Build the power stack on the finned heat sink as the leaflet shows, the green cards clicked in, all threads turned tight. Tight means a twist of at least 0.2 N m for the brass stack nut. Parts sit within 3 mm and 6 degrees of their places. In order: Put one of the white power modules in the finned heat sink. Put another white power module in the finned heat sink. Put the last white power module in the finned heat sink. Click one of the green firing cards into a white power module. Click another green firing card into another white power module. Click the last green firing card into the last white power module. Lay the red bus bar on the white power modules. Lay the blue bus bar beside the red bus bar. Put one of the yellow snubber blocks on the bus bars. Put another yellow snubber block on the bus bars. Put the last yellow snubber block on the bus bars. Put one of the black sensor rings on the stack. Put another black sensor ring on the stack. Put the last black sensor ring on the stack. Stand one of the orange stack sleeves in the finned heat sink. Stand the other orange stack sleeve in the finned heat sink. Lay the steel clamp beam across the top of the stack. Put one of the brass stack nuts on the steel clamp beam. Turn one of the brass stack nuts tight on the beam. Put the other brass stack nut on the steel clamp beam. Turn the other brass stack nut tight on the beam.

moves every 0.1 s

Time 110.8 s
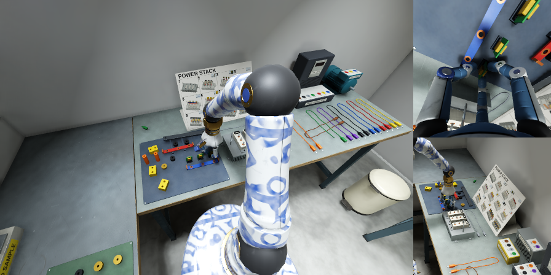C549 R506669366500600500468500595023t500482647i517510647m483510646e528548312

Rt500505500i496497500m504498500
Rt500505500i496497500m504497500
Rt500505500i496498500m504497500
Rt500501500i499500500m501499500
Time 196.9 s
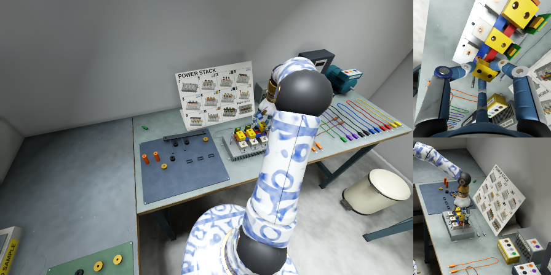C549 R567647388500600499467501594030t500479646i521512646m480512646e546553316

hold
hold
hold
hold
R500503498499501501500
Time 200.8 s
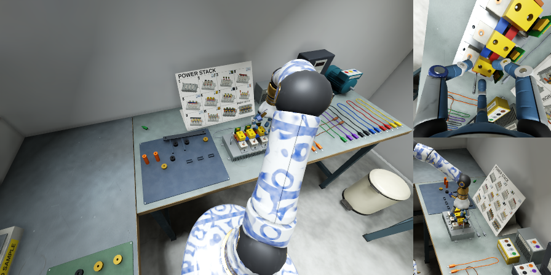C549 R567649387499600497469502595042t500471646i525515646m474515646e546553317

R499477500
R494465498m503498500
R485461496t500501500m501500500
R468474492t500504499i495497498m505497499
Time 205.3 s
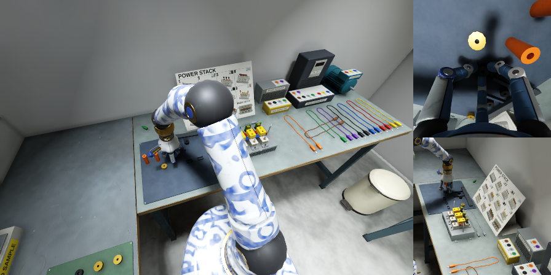C549 R461673362500600500467500595020t500483647i517510647m485509647e502557315

Rt500509496i489493494m512493494
hold
R500496500m511494495
R500488500i489494495
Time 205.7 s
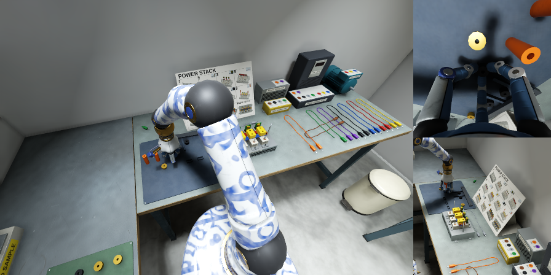C549 R461673362500600500467500595017t500484646i516509646m486508646e502557315

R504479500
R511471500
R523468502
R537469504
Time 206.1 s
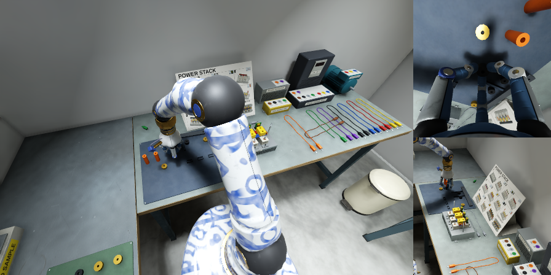C549 R465662362500600500467500595017t500484646i516509646m486508646e507552310

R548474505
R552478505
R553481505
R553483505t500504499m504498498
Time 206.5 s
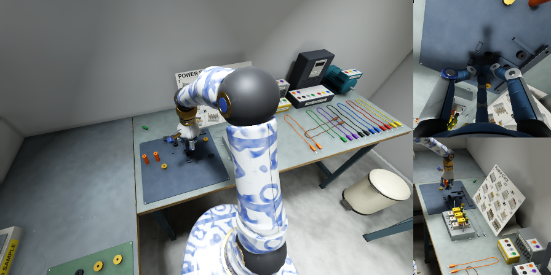C549 R486652364499600500467500594001t500490643i508504642m494503643e518545304

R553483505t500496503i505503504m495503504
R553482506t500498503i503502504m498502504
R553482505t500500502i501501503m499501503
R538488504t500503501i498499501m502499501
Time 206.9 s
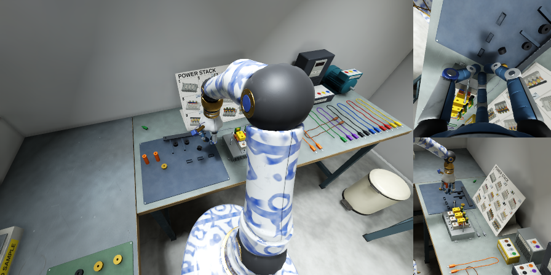C549 R508645367499600500467500595006t500489646i511506646m491505646e527541298

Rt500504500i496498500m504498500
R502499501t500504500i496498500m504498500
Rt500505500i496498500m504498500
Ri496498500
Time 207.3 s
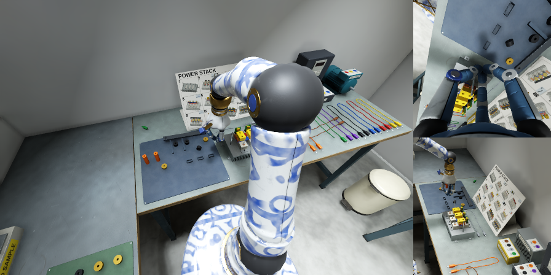C549 R512644367500600500467500595000t500492647i508504647m494504648e528541298

R500500500t500503498i496498498m505497497
R496499500500502500500t500505497i494496496m507495496
R490496501500505500500i494496496
R479501503500512500500
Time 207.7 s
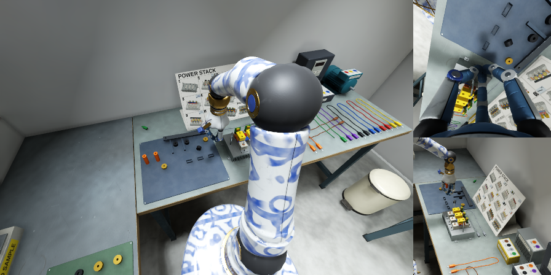C549 R510643367500600500471500596000t500493647i507504647m494504647e527541298

R468515505500522500500i494497497
R462527506500528500500
R461532506500529500500
R468530504500525501500
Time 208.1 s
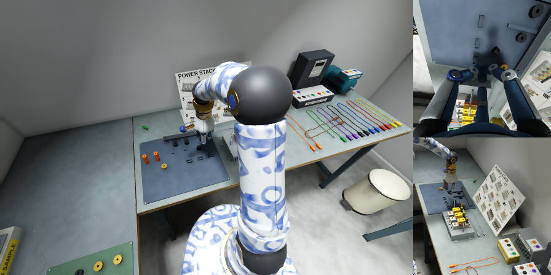C549 R498650369501600500500500600000t500493647i507504647m494504648e520545305

R478525502500517501500
R489516501501509500500
R495507501501503500500m506496497
R499501500
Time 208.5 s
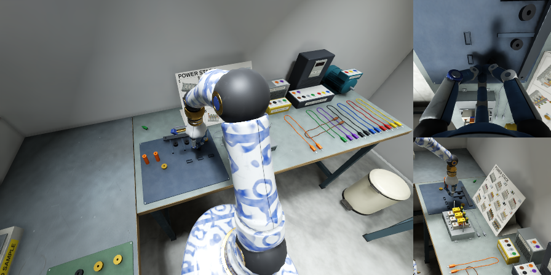C549 R490659370501600500522500598000t500493647i507504647m494504648e515549309

hold
Rt500504498m506497496
hold
hold
R500507500m506497497
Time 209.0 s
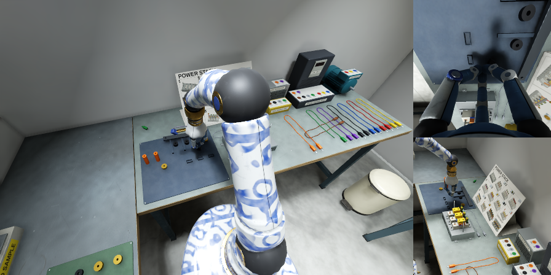C549 R490659370500600500522500598000t500493647i507504647m494504647e515549309

R500515500
R500523500i495497497
R500525500
R500521500
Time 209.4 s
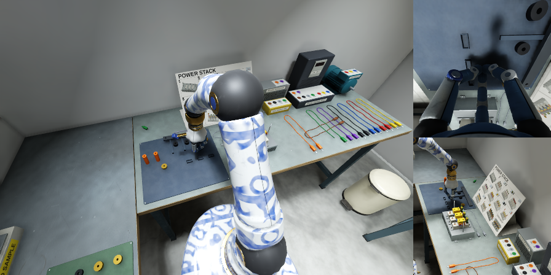C549 R490668370500600500522500598000t500493647i507504647m494504647e514552313

R500514501500499501500
R501506502
R502499505500500500500
R501496506
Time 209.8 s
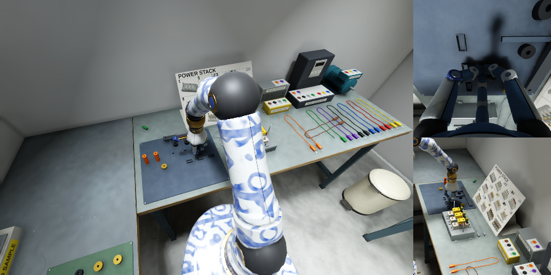C549 R490671371500600500521500598000t500493647i507504647m494504647e513553315

R501496506
R502496506
R502496506
R501497506
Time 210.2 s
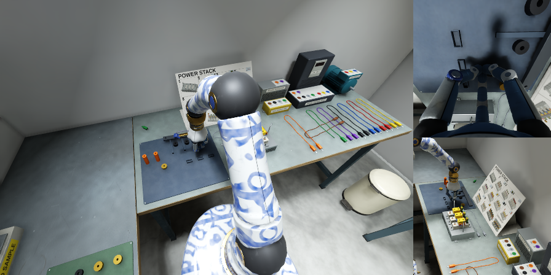C549 R491669374500600500521500598000t500493647i507504647m494504647e514554316

R501498507
R502498507
R502499506
R501499504
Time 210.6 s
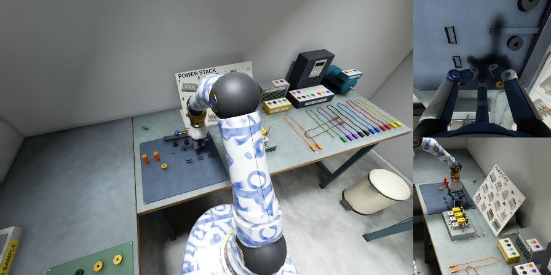C549 R491669376500600500521500598000t500493647i507504647m494504647e514555317

Rt500503498
hold
Rm506498497
hold
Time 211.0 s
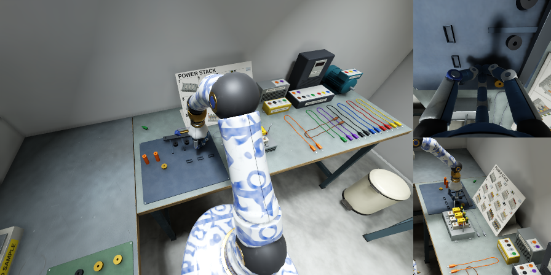C549 R491669377500600500521500598000t500492647i507504647m494504647e514555317

hold
R501494502m505498497
R501489505500499500500t500498499i500500498m500501498
R502490509t500488500i509505500m490506500
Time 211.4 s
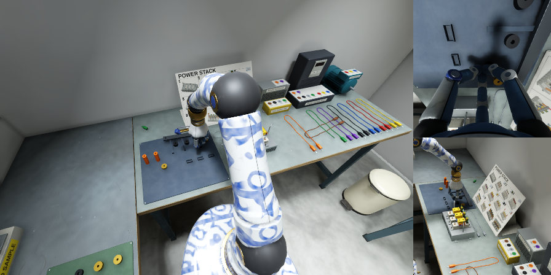C549 R491667378500600500521500598000t500492647i507504647m494504647e515554317

R503496512t500482500i514508500m484510500
R502499509i513508500
R501500504t500492500i509505500m491505500
Rt500498500
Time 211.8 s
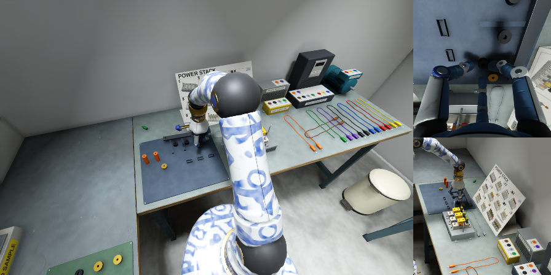C549 R492665381500600500520500598032t500475647i520511646m480513647e515555319

Ri501501501
hold
hold
R500505501t500501500m500499500
R500510502
